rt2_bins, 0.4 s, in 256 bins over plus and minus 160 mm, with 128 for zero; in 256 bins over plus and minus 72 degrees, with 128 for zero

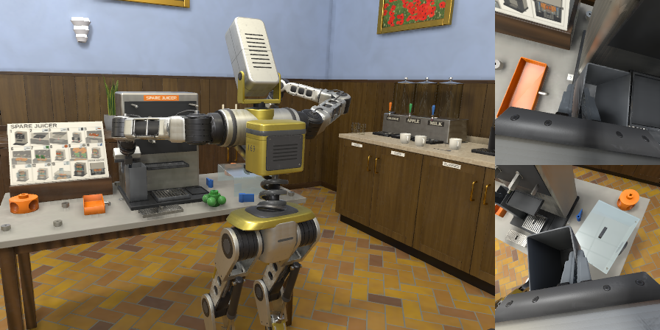R 520 -286 383, 47 32 -82, 57 -82 1, 3. L 677 329 162, 56 -2 -83, -3 -100 1, 16. Base. Camera -1090 673 565, 85 -48 -21, -48 -87 2

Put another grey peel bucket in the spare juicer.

0 128 128 128 128 128 128 255 121 128 139 128 128 128 219 128 128 128
